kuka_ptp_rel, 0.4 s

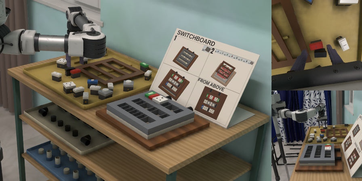R joints 52 89 -87 119 90 -93 -17, 660 58 76, 0 0 -100, -100 9 0, 57. Torso joints 627. Base. Camera -545 -1455 818, 66 62 -41, 70 -71 5

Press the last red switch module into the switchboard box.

PTP_REL {A1 -0.08, A2 -0.28, A3 -0.41, A4 -0.05, A5 -0.44, A6 0.21, A7 0.02}
